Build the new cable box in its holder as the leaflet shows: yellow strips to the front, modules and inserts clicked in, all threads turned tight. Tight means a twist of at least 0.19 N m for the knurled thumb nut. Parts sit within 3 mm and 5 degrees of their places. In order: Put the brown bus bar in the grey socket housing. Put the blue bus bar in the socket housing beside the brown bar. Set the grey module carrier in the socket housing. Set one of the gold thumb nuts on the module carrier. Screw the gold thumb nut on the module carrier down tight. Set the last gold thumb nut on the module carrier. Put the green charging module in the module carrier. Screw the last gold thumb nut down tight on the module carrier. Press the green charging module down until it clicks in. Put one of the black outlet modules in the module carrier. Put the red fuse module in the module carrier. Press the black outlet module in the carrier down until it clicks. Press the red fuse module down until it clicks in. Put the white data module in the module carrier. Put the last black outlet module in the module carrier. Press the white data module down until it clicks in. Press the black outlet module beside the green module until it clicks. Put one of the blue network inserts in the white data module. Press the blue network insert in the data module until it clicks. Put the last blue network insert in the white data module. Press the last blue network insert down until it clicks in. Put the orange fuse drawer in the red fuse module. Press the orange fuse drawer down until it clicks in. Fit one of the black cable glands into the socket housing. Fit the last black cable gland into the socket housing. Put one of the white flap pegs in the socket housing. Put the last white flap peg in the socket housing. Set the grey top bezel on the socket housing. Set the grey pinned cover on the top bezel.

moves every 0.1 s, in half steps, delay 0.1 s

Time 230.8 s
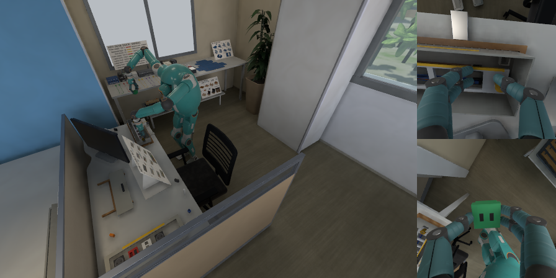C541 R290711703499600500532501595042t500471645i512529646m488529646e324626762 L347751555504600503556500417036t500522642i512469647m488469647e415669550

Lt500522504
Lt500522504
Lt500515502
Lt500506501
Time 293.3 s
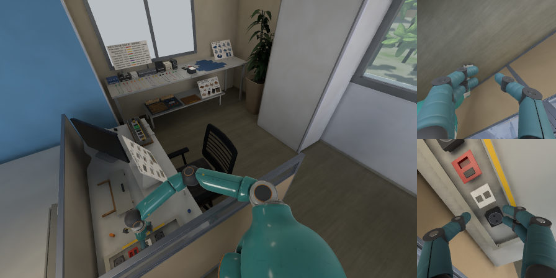C541 R414739334500600500488500599056t500463646i512536646m488536646e477663376 L451673169500600500401500516028t500523645i512477647m488477647e524629151

B527517505
B523514504
B518511504
B511508503
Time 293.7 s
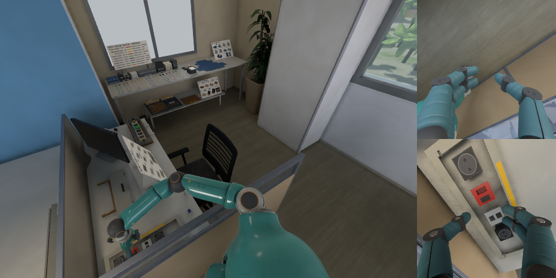C541 R401739325500600500487500599056t500463646i512536646m488536646e462663368 L441673161500600500401500515028t500523645i512477647m488477647e513629143

B506504501
hold
hold
hold
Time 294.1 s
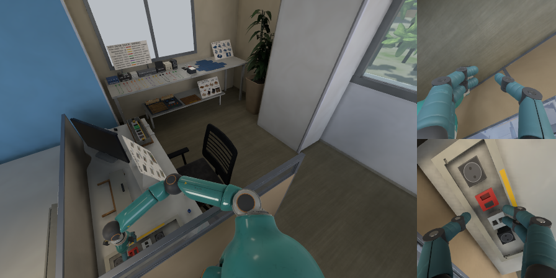C541 R399739324500600500486500599056t500463646i512536646m488536646e458663365 L440673160500600500401500514028t500523645i512477647m488477647e510629141

hold
hold
R495500497500478500500
R487502495501458498500
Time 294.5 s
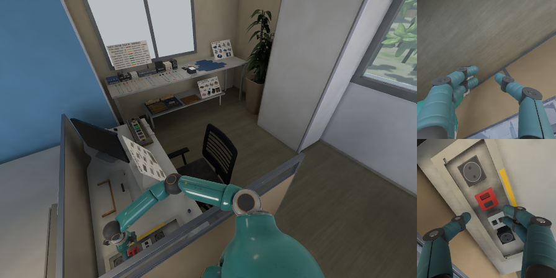C541 R399739324500600500484500599056t500463646i512536646m488536646e459663365 L440673160500600500401500514028t500523645i512477647m488477647e511629141

R484506493501452498500
R485512491500454500500
R491526495500466500500
R498538499500482500500
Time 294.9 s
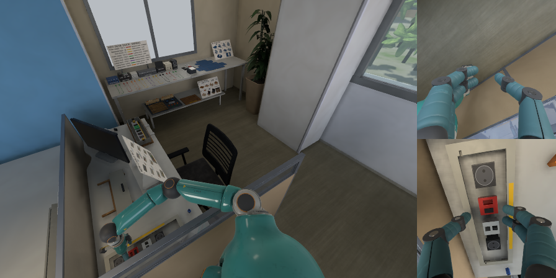C541 R395741322500600500452500588056t500463646i512536646m488536646e457665361 L440673160500600500401500514028t500523645i512477647m488477647e510629141

R500528500500492500500
hold
hold
hold
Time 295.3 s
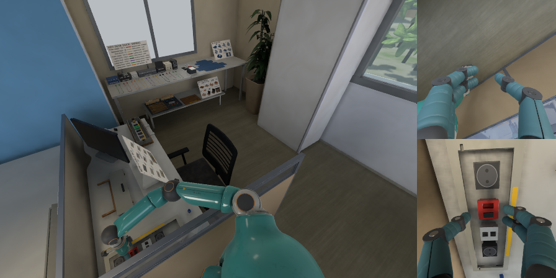C541 R395745322500600500447500585056t500463646i512536646m488536646e457668359 L440673160500600500401500514028t500523645i512477647m488477647e510629141

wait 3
R503526507500502500500
R507550511
R507552509
R501536503
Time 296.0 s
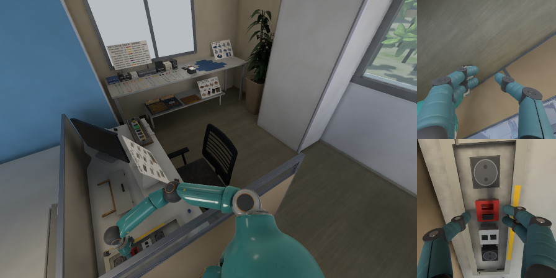C541 R396751323500600500447500585056t500463646i512536646m488536646e458671359 L440673160500600500401500514028t500523645i512477647m488477647e510630141

R500520500
hold
hold
hold
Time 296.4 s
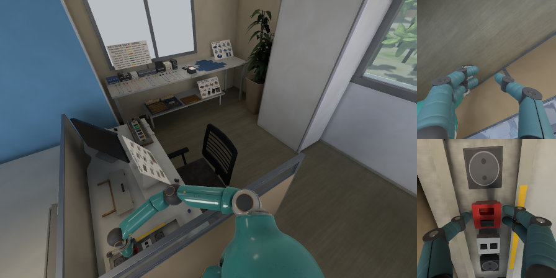C541 R396756324500600500448500585056t500463646i512536646m488536646e458674358 L440673160500600500401500514028t500523645i512477647m488477647e510629141

hold
Rt500505500i500495500m500495500
hold
Rt500505500i500495500m500495500
Rt500506500i500495500m500495500
Rt500506500i500495500m500495500
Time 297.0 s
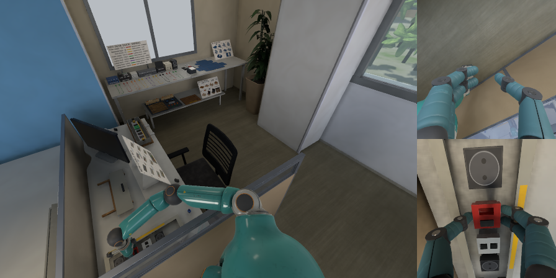C541 R396756324500600500448500585047t500468646i512532646m488532647e458674358 L440673160500600500401500514028t500523645i512477647m488477647e510629141

Rt500502499i500499500m500499500
Rt500512496i500492498m500492498
Rt500523492i500483496m500483496
Rt500530488i500477493m500477493
Rt500528489
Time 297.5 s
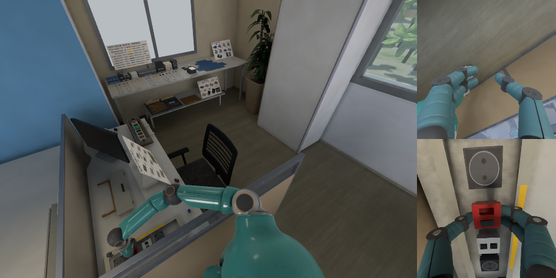C541 R396756324500600500448500585043t500471645i512530646m488531647e458674358 L440673160500600500401500514028t500523645i512477647m488477647e510629141

Rt500529489i500476493m500476493
Rt500528489
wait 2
R500478500 L485500533t500509500i500492500m500492500
R500452500 L471502564t500515500i500486500m500486500
R499428502500502500500 L464504576499498497500t500513500
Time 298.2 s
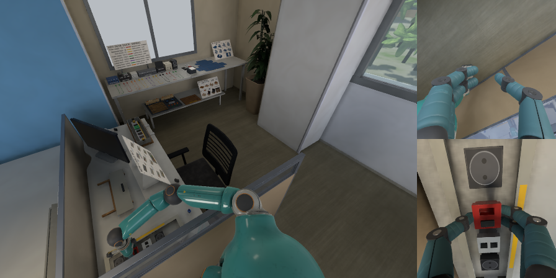C541 R396754324500600500447500585042t500471645i512530646m488530646e458673359 L439673163500600500401500514032t500525645i512476647m488476647e508630141

R503416502500506500500 L464504576
R516414512500514500500 L466504573
R531420523500522500500 L471506569501500498500
R541432529500528500500 L482504543
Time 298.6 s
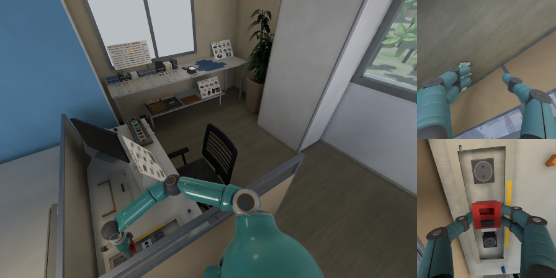C541 R398737325499600500452500588042t500471645i512530646m488530646e459662366 L431674179501600499401502514056t500537645i512464647m488464647e495631146

R545440529500534500500 L494500515
R546446528500536500500
R546446525498534499500
R548446524499534497500
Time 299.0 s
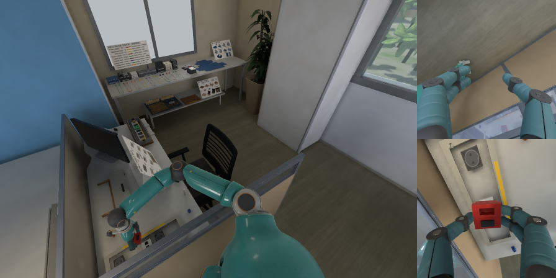C541 R407723331499600500475499597042t500471645i512530646m488530646e465654378 L429674185502600499401502514057t500538645i512464647m488464647e490631148

R548448521501536498500
R549448520500536500500
R550446518498534499500
R548446517499534497500
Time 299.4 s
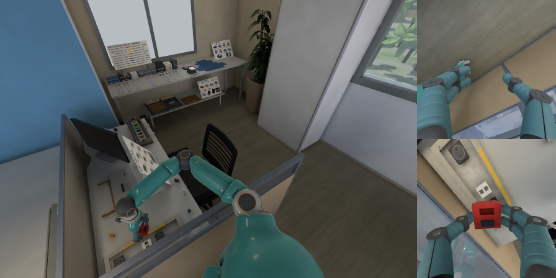C541 R418711336499600500502500600042t500471645i512530646m488530646e472646387 L429674185502600500401502514057t500538645i512464647m488464647e490631148

R548446513501534498500
R549448511500534500500e535462523
R552448510500536500500
R551446507498536499500
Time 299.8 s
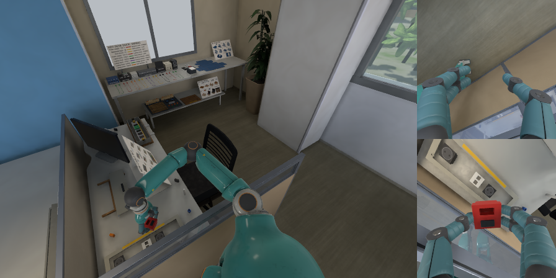C541 R430699339499600500528500596042t500471645i512530646m488530646e480639394 L429674185502600500401502514057t500538645i512464647m488464647e490631148

R553446506499534497500
R551446505501534498500
R552446503500534500500
R554448499500534500500
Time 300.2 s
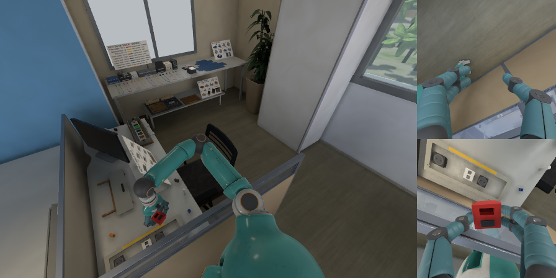C541 R441687340500600500553500585042t500471645i512530646m488530646e488632398 L429674185502600500401502514057t500538645i512464647m488464647e490631148

R552450498501534498500
R543458498499528497500
R530470497498520499500
R514486499
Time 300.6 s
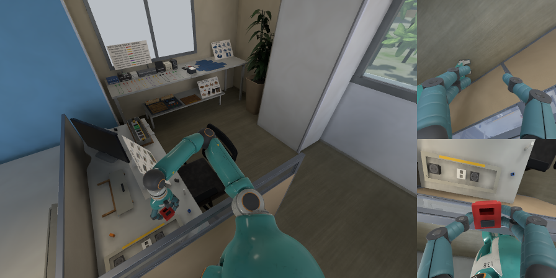C541 R453676340500600500572500570042t500471645i512530646m488530646e495627400 L429674185502600500401502514057t500538645i512464647m488464647e491631148

R504496500
hold
hold
hold
B500501495
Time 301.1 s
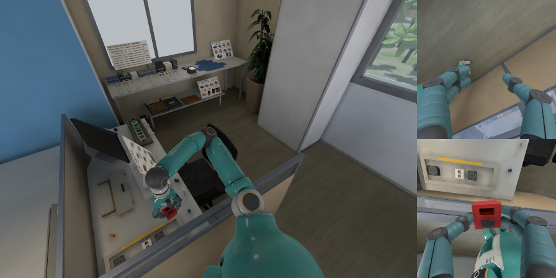C541 R455674340500600500575500567042t500471645i512530646m488530646e496626401 L429674185502600500401502514057t500538645i512464647m488464647e490631148

B502503486
B504505476
Rt500527490i500476492m500476492 B505508466
B506510457
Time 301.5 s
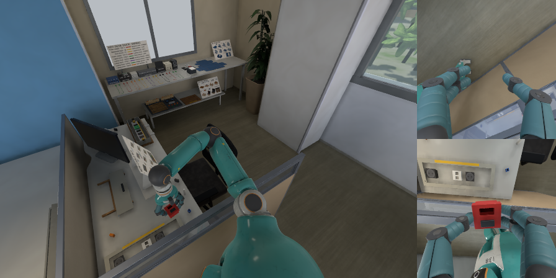C541 R457674342500600500578500563042t500471645i512530646m488530646e500626401 L423674189502600499402502519057t500538645i512464647m488464647e485631149

B507512449
R500498500 B509513443
B510515436
B511516430
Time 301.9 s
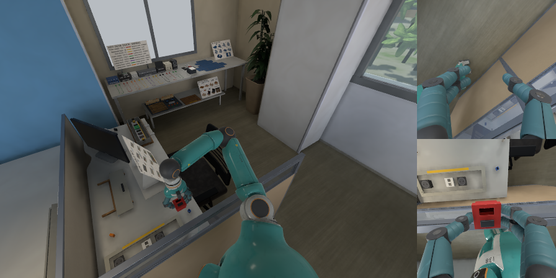C541 R465674350500600500587500549042t500471645i512530646m488530646e516626401 L407674204502600499406502535057t500538645i512464647m488464647e462631153

B511517427
B512517424
B512517422
B512518422
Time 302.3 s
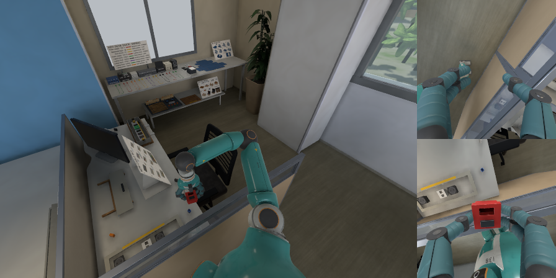C541 R478674357500600500596500528042t500471645i512530646m488530646e539626396 L388674229502600499417502555057t500538645i512464647m488464647e431631167

B512518422
B512517425
B512516428
B511515432
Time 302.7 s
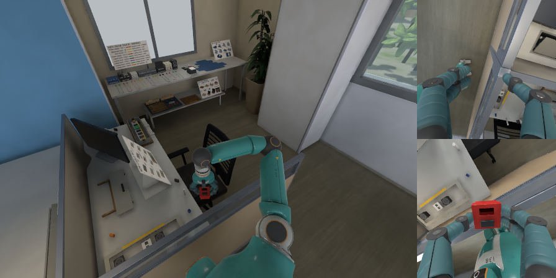C541 R493674362500600500600500504042t500471645i512530646m488530646e562626385 L375674259502600498432502573057t500538645i512464647m488464647e402631188

B509514437
B508513445
B507511453
B506509461
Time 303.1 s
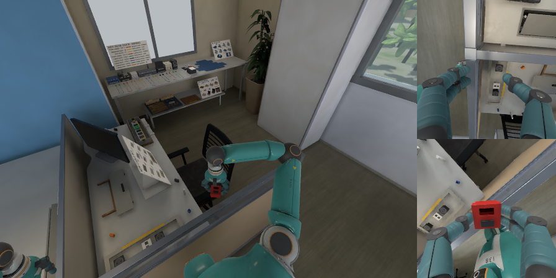C541 R506674363500600500599500486042t500471645i512530646m488530646e578626372 L370674284501600498447502585057t500538645i512464647m488464647e383631210

B504507470
B503505480
B501503489
hold
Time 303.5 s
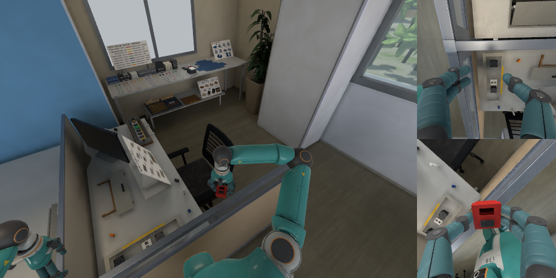C541 R511674363500600500597500478042t500471645i512530646m488530646e585626365 L370674295501600498454502589057t500538645i512464647m488464647e375631223

hold
hold
hold
hold
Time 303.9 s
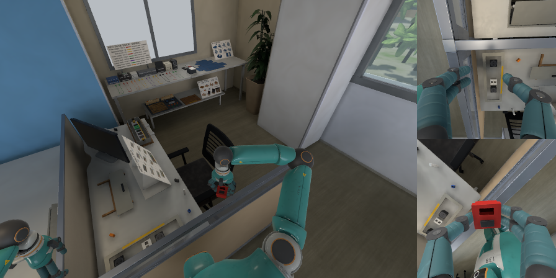C541 R511674363500600500597500477042t500471645i512530646m488530646e585626364 L370674295501600498454502589057t500538645i512464647m488464647e375631223

hold
hold
Le504488498
Le507480497
Le507476500
